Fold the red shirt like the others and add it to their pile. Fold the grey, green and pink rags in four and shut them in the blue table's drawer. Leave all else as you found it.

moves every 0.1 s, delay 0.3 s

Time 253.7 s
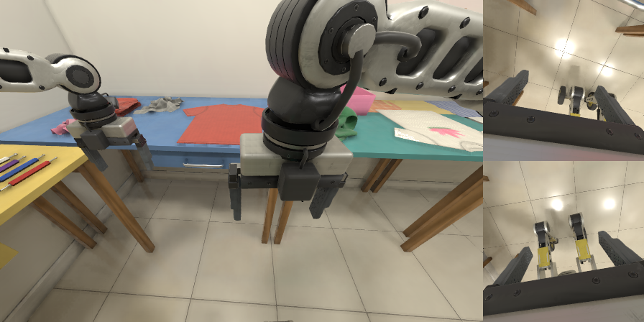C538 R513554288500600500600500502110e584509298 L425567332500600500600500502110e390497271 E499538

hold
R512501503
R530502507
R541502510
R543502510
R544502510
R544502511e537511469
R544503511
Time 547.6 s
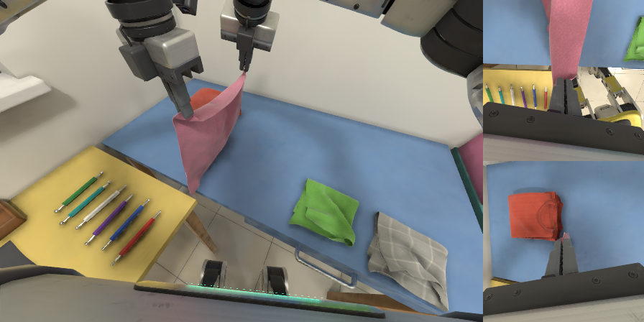C552 R503545369494591541596516479002e562507302 L474545318507600504580497440002e403515302 E505552

R509486503 L510486499499494498500
R503495501500501500500
hold
L499500500
hold
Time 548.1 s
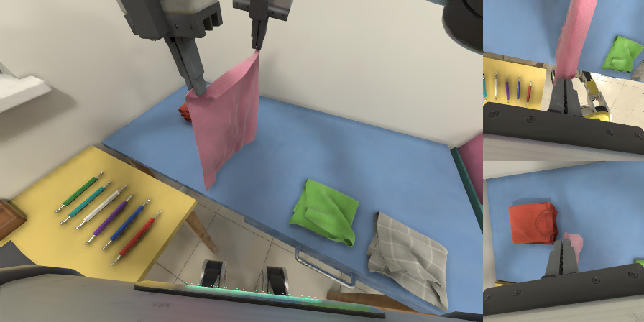C552 R510534371497592539596514474002e561502300 L482534317511599504588492454002e409504303 E505552

hold
hold
hold
hold
hold
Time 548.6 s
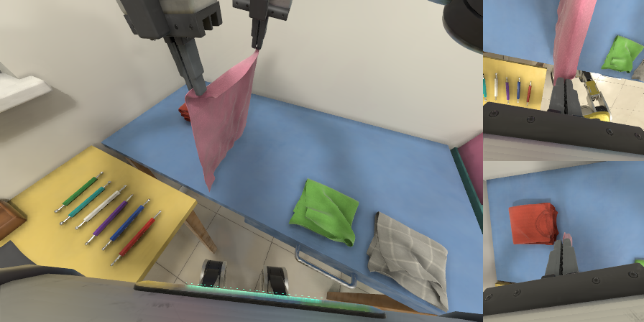C552 R510534371497592540595514474002e561502300 L482534317511599504588491454002e409504303 E505552

hold
hold
hold
hold
hold
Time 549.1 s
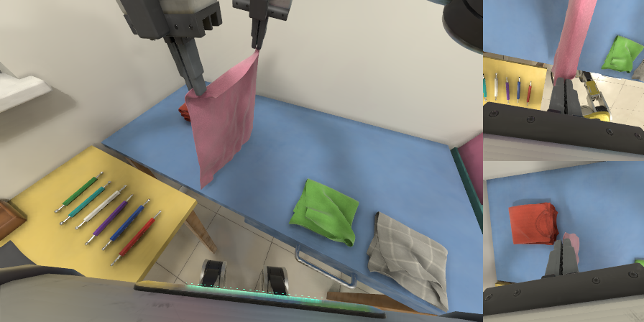C552 R510534371497592540595514474002e561502300 L482534317511599504588492454002e409504303 E505552

hold
hold
hold
hold
hold
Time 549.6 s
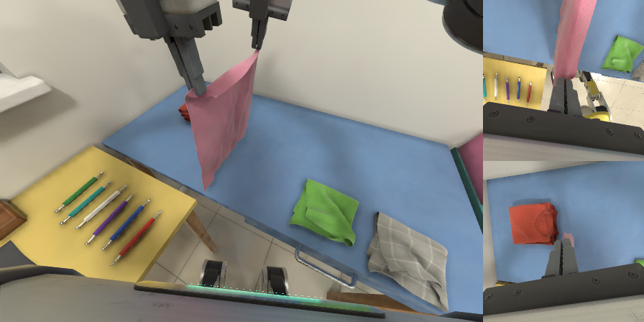C552 R510534371497592540595514474002e561502300 L482534317511599504588491454002e409504303 E505552

hold
hold
hold
hold
hold
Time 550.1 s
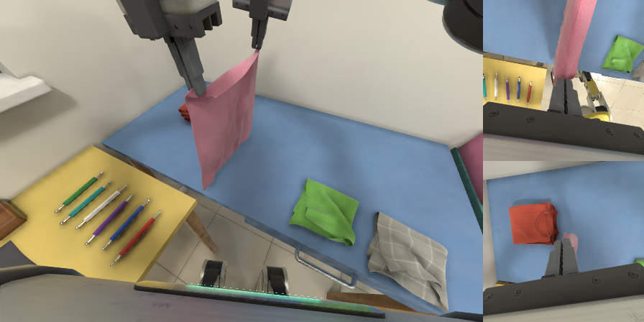C552 R510534371497592540595514474002e561502300 L482534317511599504588491454002e409504303 E505552

hold
hold
hold
hold
hold
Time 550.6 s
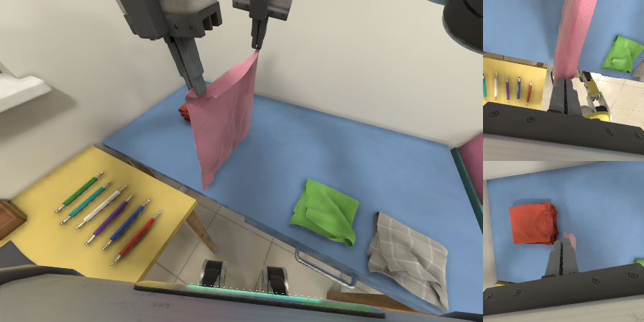C552 R510534371497592540595514474002e561502300 L482534317511599504588492454002e409504303 E505552

hold
hold
hold
hold
hold
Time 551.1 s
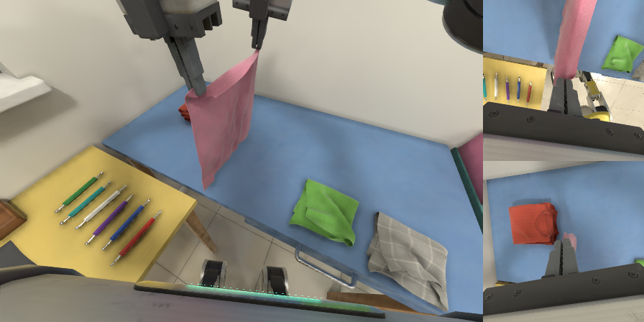C552 R510534371497592540595514474002e561502300 L482534317511599504588492454002e409504303 E505552

hold
hold
hold
hold
R502502504 L502502503
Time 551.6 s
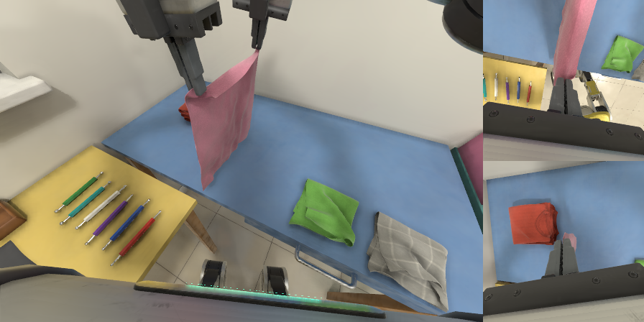C552 R510534371497592540595514474002e561502300 L482534317511599504588492454002e409504303 E505552

R504504508501500499500 L503504507
R504504509 L503504508
R504504509501500500500 L503504508
R504504509502501500500 L504504508
R505504510 L504504508
R504504509 L503504508
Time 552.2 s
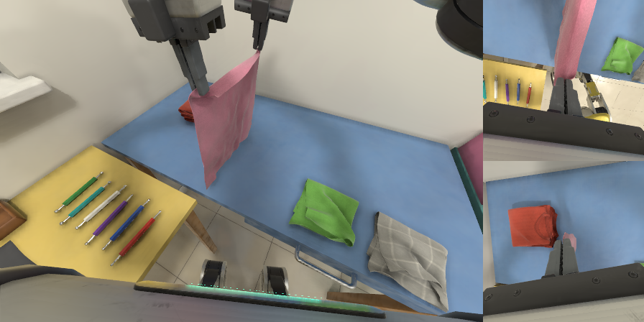C552 R511535373498592540596514474002e560503300 L483535319511599503588491454002e410505304 E505552

R503504508501500499500 L503503507
R502502505 L502502504
R501500502501500500500
hold
hold
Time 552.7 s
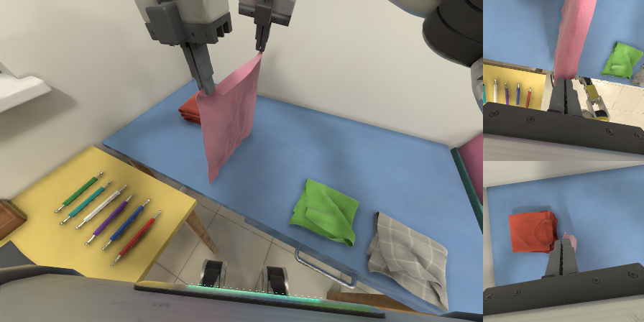C552 R513538379498591542595514474002e559504301 L485537323511599504588491454002e412506305 E505552

hold
hold
R513513494499500498500e518502498 L513512493500499499500
R527525487499500496500e535504497 L527524486501499497500
R537525483498500495500 L536525481500500495500
R540520481496500494500 L539520479499500493500
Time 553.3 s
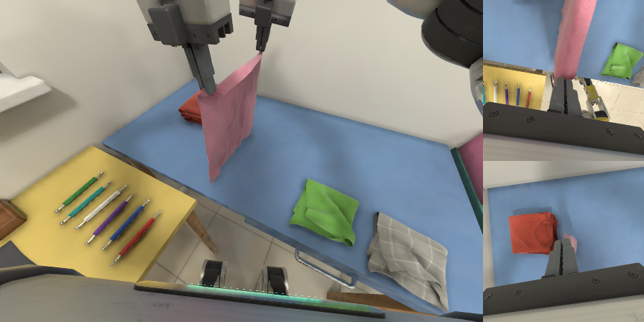C552 R514538379499590543596514474002e559505301 L485538323512599504588491454002e412506305 E505552

R542519479495500494500 L540519478499500493500
R543522479495501494500 L541521478498500493500
R543525479495501493500 L541524478497499493500e524509509
R542527480495500491500 L540527478497499493500
R540530481495500491500e524506489 L539529479497500493500
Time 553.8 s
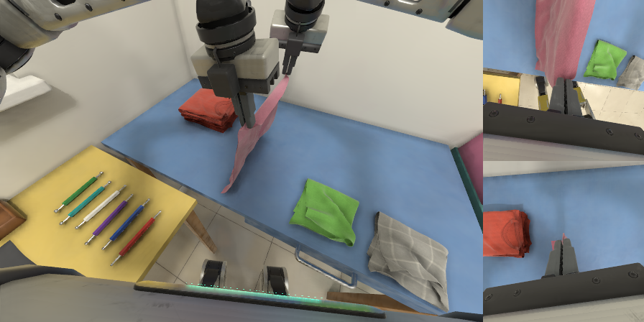C552 R532549370507592539597504474002e579507298 L503549314520598504588484455002e422511310 E505552

R538533481495501491500 L538532481497500493500
R535534483496501491500 L534534483497500494500
R532536484495500492500 L531534484497500495500
R527534487495500493500 L526534486497500495500
R521530490496501493500 L520531489498500495500
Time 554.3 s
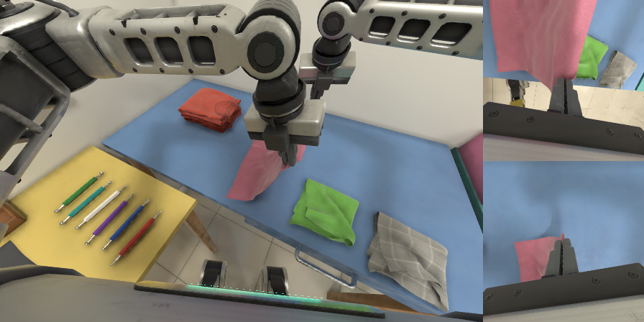C552 R555566358522593529595486474002e594511292 L527566302533594499585470457002e436518315 E505552

R511518494 L511518494
R504506498 L503506498
hold
R500500501
L500500500
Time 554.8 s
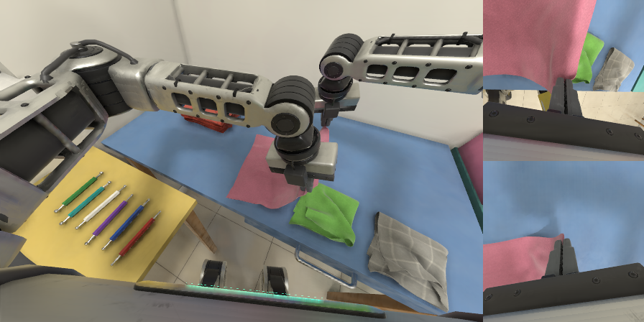C552 R566581352532592523593474474002e599518289 L537580296539592496582463458002e445529315 E505552

hold
hold
R489498504502498500500 L492500503
R478495508504497501500e489495507 L483501505500498500500
R473494510505497502500 L479501506499497500500
R474495510506497503500 L480502506499498500500
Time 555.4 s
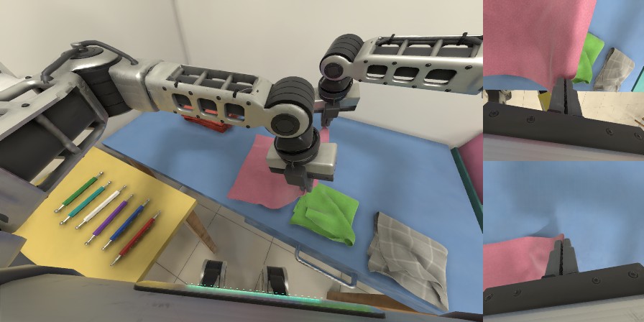C552 R566581352531592524593475474002e599518289 L537581296539592496582463457002e445530315 E505552

R475500509504498503500 L481504506500499500500
R475505508502499503500 L481507506500498500500
R475507508501500503500 L480509506e481502496
R475507509501500503500 L480510505500499500500e480502495
R475508508501500503500 L480509505500498500500e479501495
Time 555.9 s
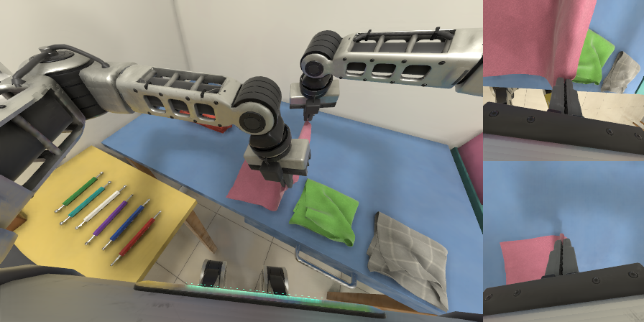C552 R552579358526591532595481477002e593517294 L526582300540592497584462461002e434531315 E505552

R475509508501500503500 L481510505e480505494
R478512507501499503500 L482512505499499500500e481506494
R480514507501499503500e485507506 L484513504499499499500e482507493
R481518506501500503500 L485515503499498499500
R481517506501500503500 L485515504499498499500
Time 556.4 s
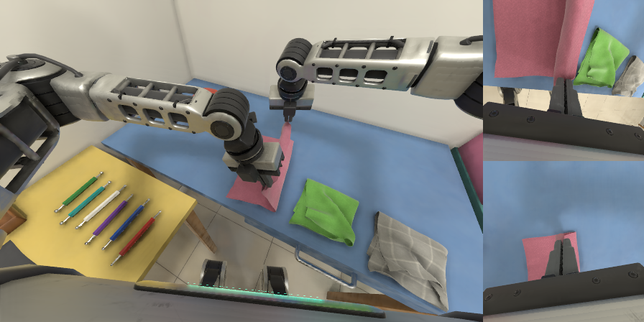C552 R538584362521592533596487477002e583521299 L515588303540592498585462463002e423533312 E505552

R481518506501500503500 L485516504
R482517506501500503500 L485515503499499499500
R484518505501500502500 L487514503500499498500
R487518505501500502500 L490514502
R488518505501500502500 L492514502499500499500
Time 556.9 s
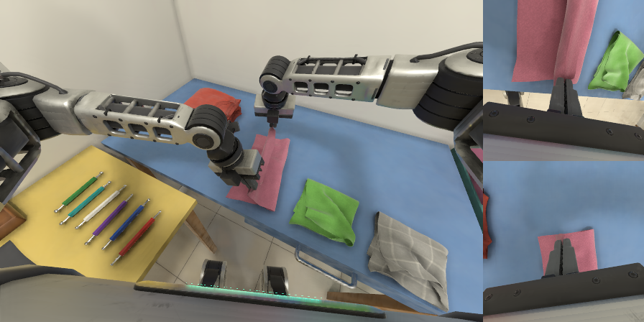C552 R527593365516593534597492477002e575526302 L507596305542591498585460466002e413537308 E505552

R489517504501500502500 L492513502
R494510503501500502500 L495508501
R498503501
hold
hold
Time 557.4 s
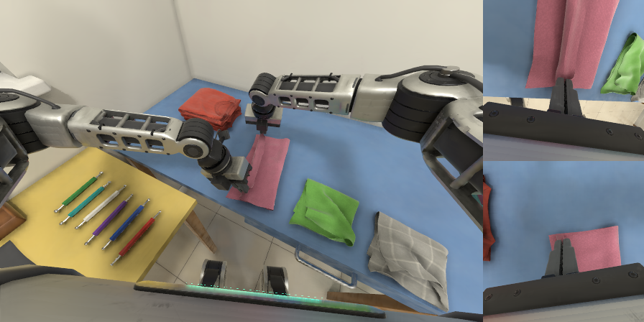C552 R521602367513593535597496477002e568533303 L502602307544590498584458467002e407541304 E505552

hold
R495501503 L493500499
R490502506 L486501499
R487502506 L483501499
R488503507 L483502499
R490506507 L485506499499500500500
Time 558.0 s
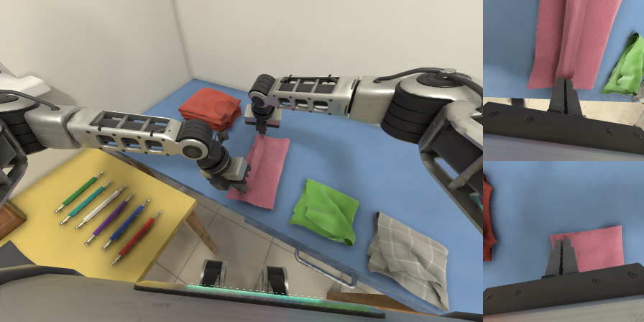C552 R520603368511593535597497477002e567534303 L501603307544590498585458467002e406541303 E505552

R491509507 L487509498
R495506505 L492507497
hold
hold
hold
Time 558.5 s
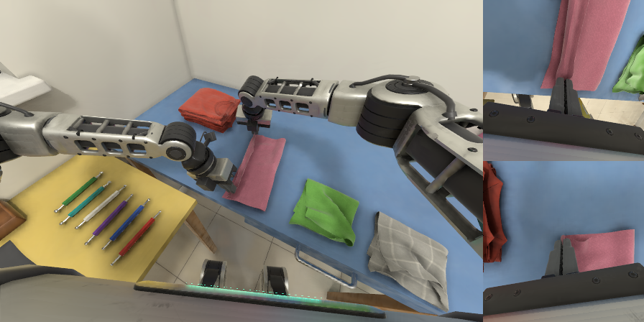C552 R513606371511593534597497477002e558537304 L493605308544590499584458467002e399541298 E505552

hold
R508489502502500500500e510490501 L504491494501500505500e511490510
R514479500502500501500e521483501 L509481492502500510500e522483519
R517475499502500502500 L511476491503501513500e528484522
R517476498 L511477490503501512500e532483521
R520479497501501501500 L514480489502501509500e531486518
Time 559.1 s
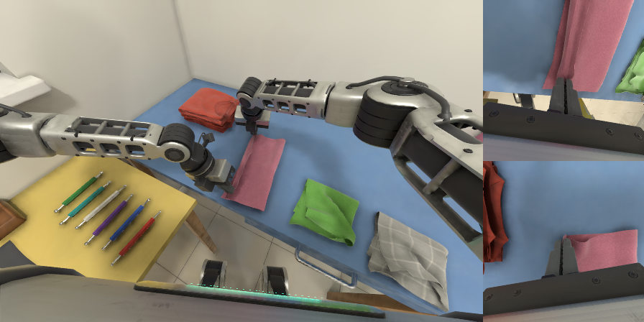C552 R513605371511593535597497477002e559536304 L493604307542591500586460467002e400539299 E505552

R524482496 L518484488500500507500e531490516
R525484495 L519486488500500506500e533491514
R526485495 L519486488500501505500e533491512
R526485495 L519486488500501505500e531488511
R524486495 L518487488500500504500
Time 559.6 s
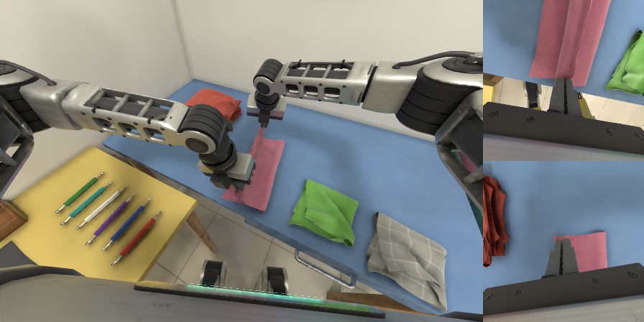C552 R521595368508593535597500477002e572528303 L499594305526596507591478464002e415532309 E505552

R516490499 L511491491499500503500
L503497493
R503499503 L500500495
R503499503502500499500
hold
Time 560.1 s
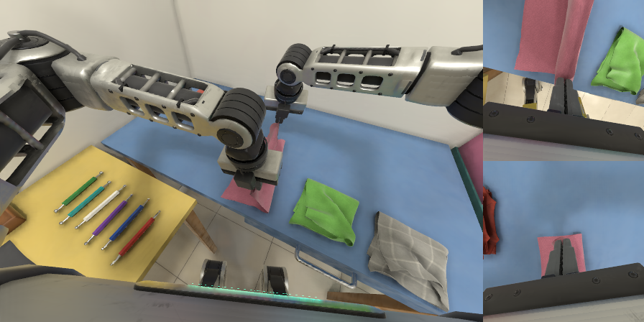C552 R533586363508593535597501477002e583524299 L509586301518598510592486464002e430526314 E505552

hold
hold
R511494500 L506498493
R520489496 L512496490499501502500
R524488494 L516495488
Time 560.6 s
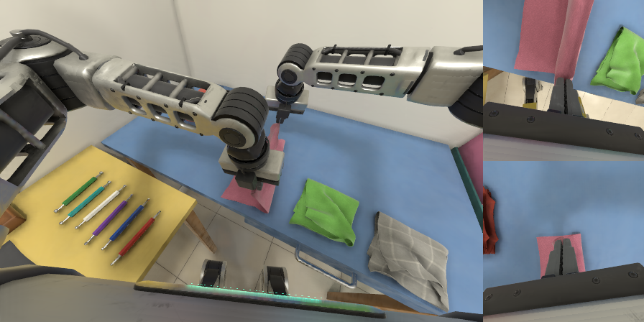C552 R533586363508593535597500477002e584524299 L510586300518598509592486464002e430526314 E505552

R524488493 L516494488
R523487494 L515494488
R523487494 L515495488499500502500
R524488494e518491487 L515495488
R523488494 L514495489
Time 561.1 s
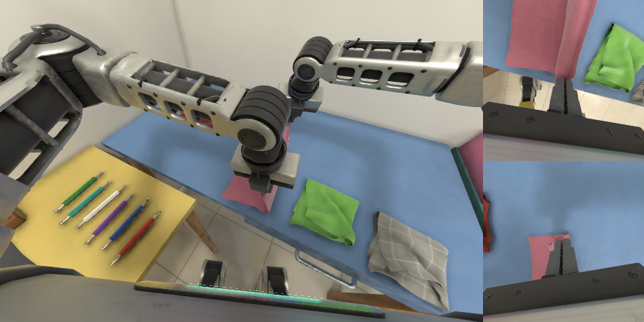C552 R541582359508593536597500477002e592522294 L516583297517598510592488464002e438525315 E505552

R514492497 L508497491498501501500
hold
hold
hold
hold
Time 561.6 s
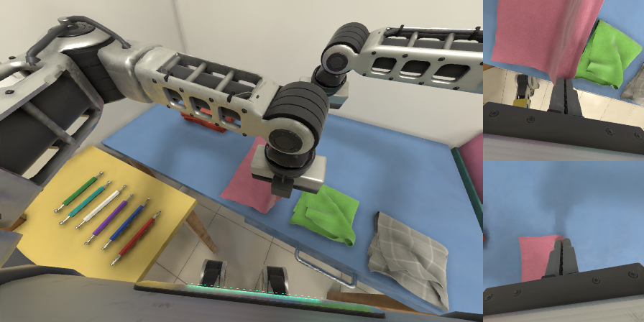C552 R551576355508593535597500477002e600518288 L523581294516598510593489464002e448523315 E505552

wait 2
R510501501501500498500 L503500495498500499500
R518504497501500496500 L506500494497500498500
R521505496501501495500 L508501493497501497500
R521505496501501494500 L508501493497501496500
R521506495500500494500 L507501493497501496500
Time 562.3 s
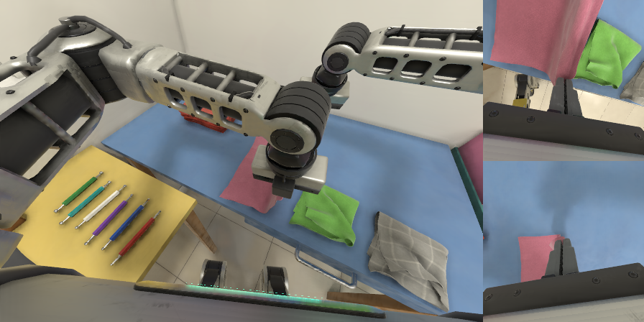C552 R552577354509593535597499477002e601518288 L524581294517598510593488464002e448523315 E505552

R519505496500500495500 L506500494497501497500
R513503499 L504500495497500498500
hold
hold
R503499502
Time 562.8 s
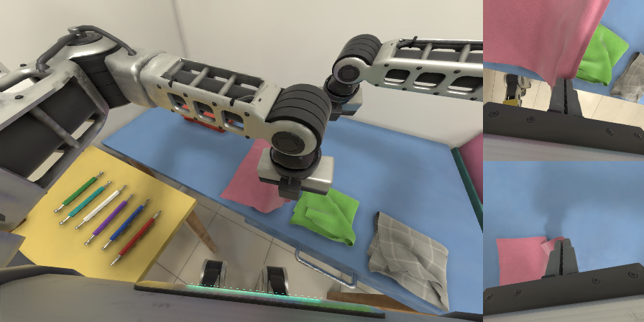C552 R561580351516593533597491477002e605519284 L528581292524597507591480464002e448526315 E505552

hold
R503499503
hold
hold
hold
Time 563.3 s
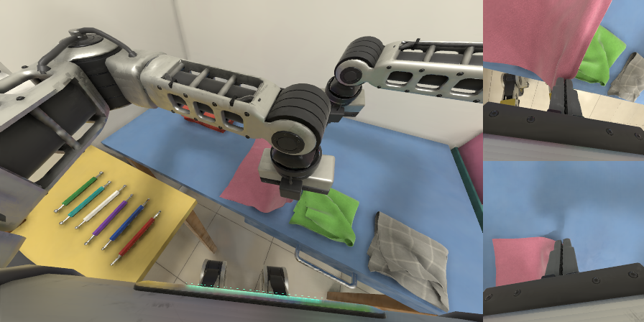C552 R562580350517593533597490477002e606519284 L529581292525597507591479465002e448526315 E505552

hold
R493501505502501498500 L491502496498502500500
R483503507502502497500 L484503497498503500500
R478504509501502497500 L481504497498503499500
R478504509e479499516 L481504497498503499500
R479504508501502498500e478497515 L481503497498503500500
R479504508 L481504498498503500500
R479507511502501499500 L479507502497502499500e472504496
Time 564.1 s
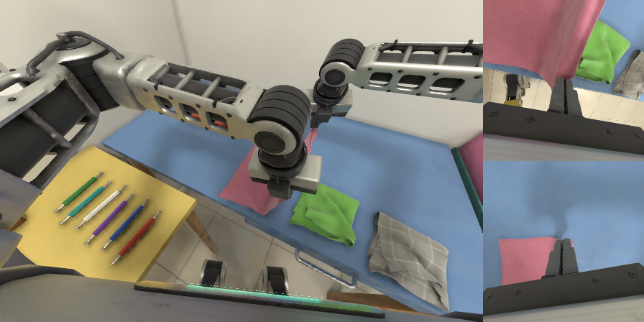C552 R556581352519593532596488476002e600520289 L524582293527596506590477463002e442527315 E505552

R478510514 L476511506497501499500e467505494
R478511515502500501500 L474512507497501499500
R478512515503500502500 L474513507497501499500
R479514515503500503500 L476516507498501499500
R480517514503500503500 L476519507498501499500
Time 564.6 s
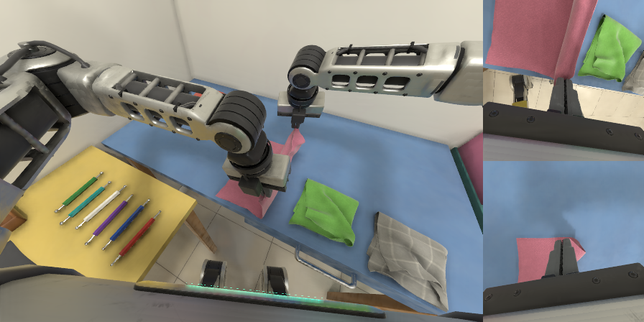C552 R543585356521593532596487474002e588521296 L513585296529595504588474461002e428530314 E505552

R481519514503500502500 L477520507497501498500
R482519514503501502500 L478520506
R485517512502501502500 L481518504498500499500
R489515510502500501500 L484517503498500498500
R490515510502500501500 L486517502497501498500
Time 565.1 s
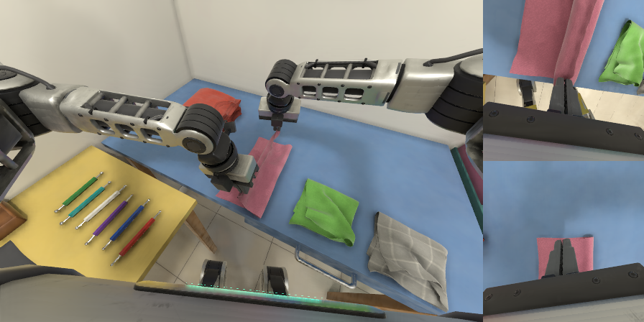C552 R530594362516593533596493474002e578528301 L501594302533594502587470461002e411535307 E505552

R491514509 L487515502
R496508507502500500500 L491509500
R500502504
hold
L499501496498500500500
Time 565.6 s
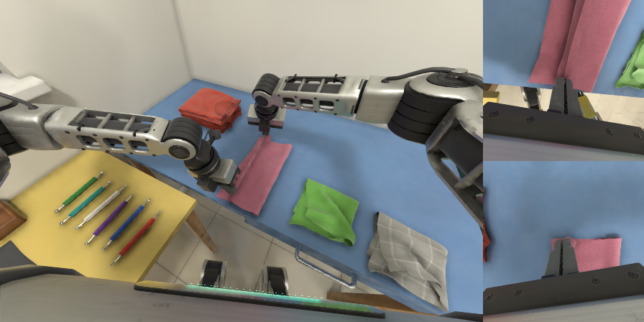C552 R522603366513593534596496474002e570534303 L493602306537593500586466461002e402539301 E505552

hold
hold
R497502505501504499500 L492503500498504499500
R492505508501508499500 L484506504497506497500
R492507508 L484509504
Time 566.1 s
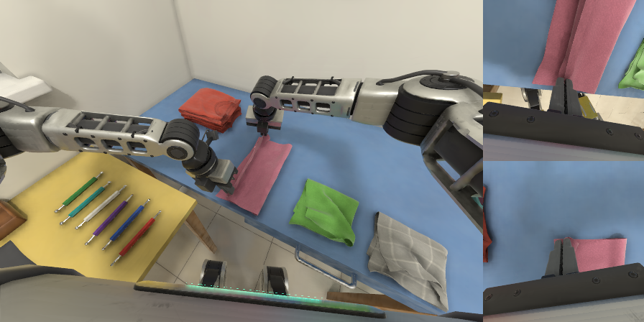C552 R522603366512593534596497474002e569534303 L492603306537593500586466462002e401539300 E505552

R495508506 L489510501498502500500
R497509505502501500500 L493510500e497499498
R497508506502501500510 L493509500499501501510
R498504506501500499509 L493505499499501500509
R497501503500500499510 L495500501499500500510
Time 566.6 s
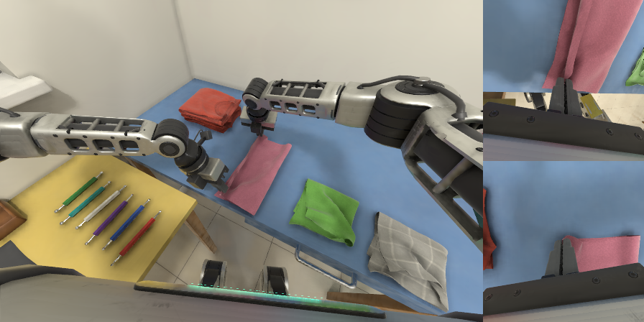C552 R518606368515593533594496467002e562537304 L487606309540592497583463458002e396540296 E505552

R496498502500500500500 L497498501
R496497502 L496498502
R495496504 L489496505
R493494505 L482493507
R496486502501500501500e501489501 L485486506502500503500
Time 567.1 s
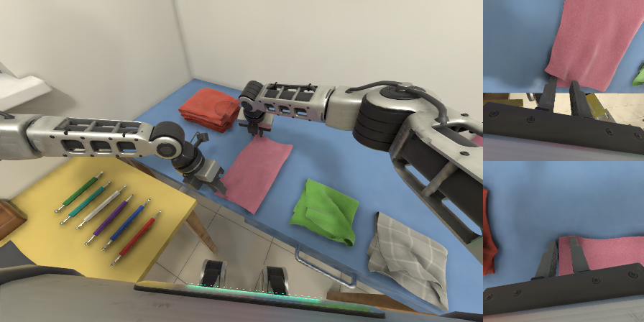C552 R516608371516593534594496467022e558538304 L484608309539592495583462458022e394539295 E505552

R501478498501500502500 L493478504504501506500
R505474496501500502500 L497475503504500508500
R503476496500500502500 L497477502503500507500
R501485498 L498486501502500504500
L499495500
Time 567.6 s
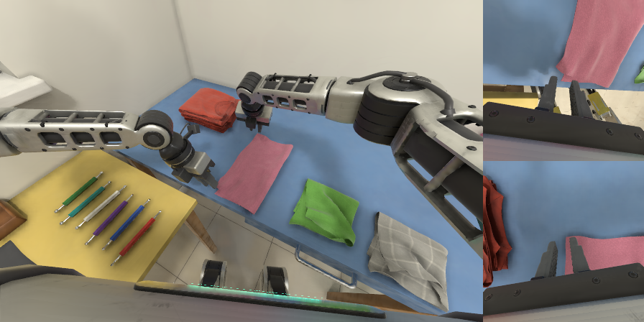C552 R514603372515593535594498467022e558534304 L478603311537593497584466457022e391535292 E505552

hold
hold
R500500489500494500503 L502501500501506502503
R501500477499488500504 L503502500502513504506
R503500473499486500500 L504502499503515504500
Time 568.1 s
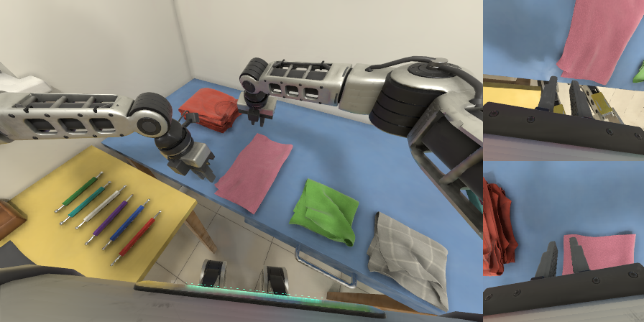C552 R515595371513593535594500467022e562531304 L477595312529596501586474456022e391532294 E505552

R502500473499485500500e525494495 L503502499503515504503e509495509
R501500473498485500500e522493495 L503502500503515504500
R502500473498486500504 L504501500503515504503
R502500473498486500500 L503501500504514504500
R501500473498486500500 L503502500504514504503
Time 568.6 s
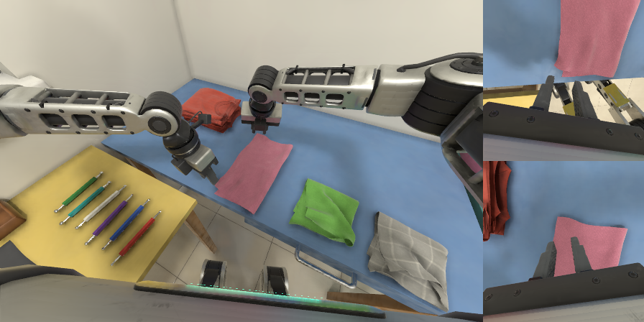C552 R516594358504593536599499489026e573529303 L478596312523597499574482436031e395531297 E505552

R501500473498486500500 L503502499503515504500
R502500473498486500503 L503502499503515504503
R502500473498485500500 L503501500503515504500
R501500473499485500500e514496494 L503501500503514504503
R501500472499486500500 L503502500503514504500
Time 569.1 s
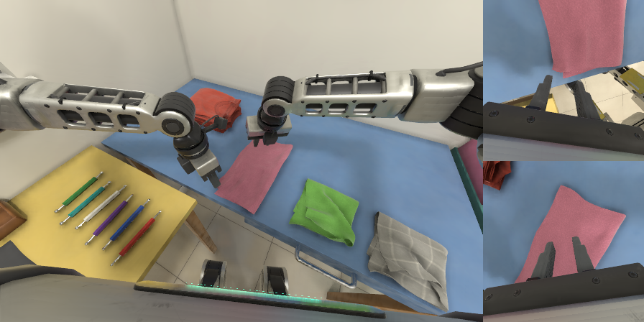C552 R516595343495594533599500516033e584528299 L480597312515599500554492416041e401530301 E505552

R501500472498486500500 L503502500503515504500
R498503474498486499500 L504503499502516503500
R493507476499486498503 L504505498502516502500
R491509476499485498500 L503507497501517501500
R491508476499485498500 L503506497501517501500
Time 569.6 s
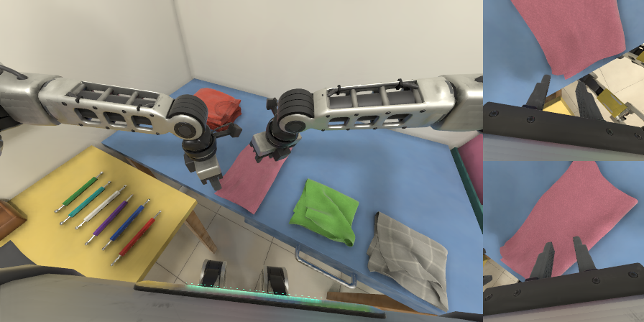C552 R517595328487595528590500543033e592527295 L482598312508600502529500404044e406529305 E505552

R491508476499486498500 L503506497501517502500
R491508476500486498500e495500503 L503506498501517502500e507499504
R491508476500486498500e494500503 L503506498501517501500e508497504
R491507476499486498500e494501503 L504506498501517501500e507499504
R492508475499486498500e493502504 L504506498501517501500
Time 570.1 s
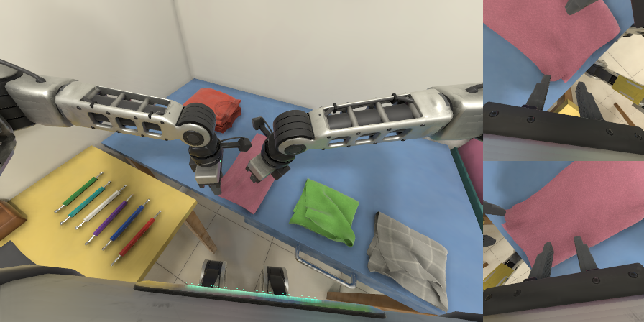C552 R512599315483596523575498566036e591529295 L483601310506600502497502400044e410530307 E505552

R492508475499485499500 L503506498501517501500
R491508476499485499500 L503505497501517501500
R492507478500487498500 L503505498502515502500
R495505486500492499500 L502504499501509501500
hold
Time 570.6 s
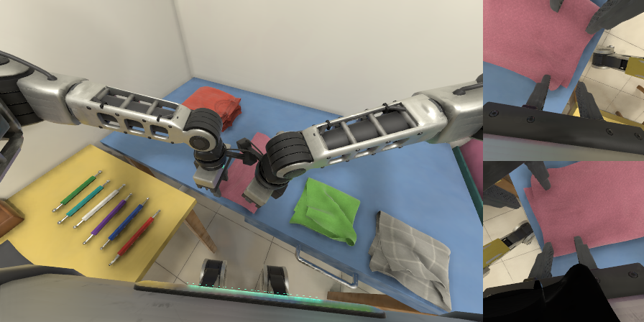C552 R507602302481597517554496584036e587528297 L485603309504600502465504407044e413529309 E505552

hold
R500500500 L500500500500500500500
R500501500 L499501500
R502509498499500498500 L498509500
R503517497498500496500 L498517501
R501515498 L498515501
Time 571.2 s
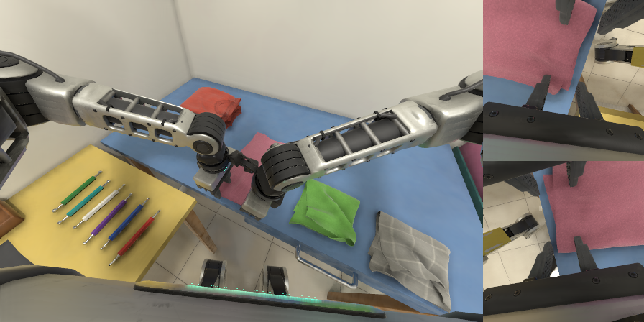C552 R505604297480597515546496589036e585529298 L486604309504600503454504411044e415530309 E505552

R500509500500500499493 L500508501500500500491
R501504502 L501503502
R502502502500500500494 L502502503500500500489
R502502503 L502502504
R502502503499500500493 L502502505500500500490
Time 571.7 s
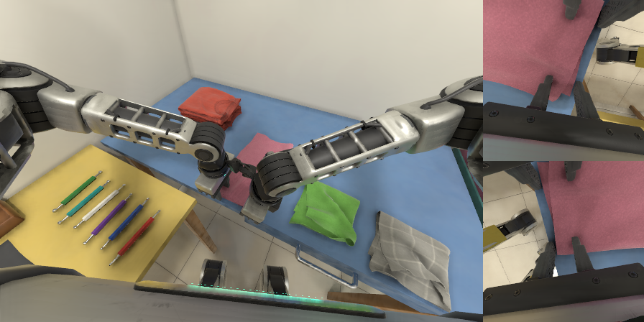C552 R506609296484598514546495589029e583533299 L485610309504600503454505411034e415533309 E505552

R503502504 L502502506
R503502504500501500492 L502502505499500500492
R503502505500501500492 L503502506500500500492
R503502505499500500494 L502502507
R503502504500500500494 L501502505
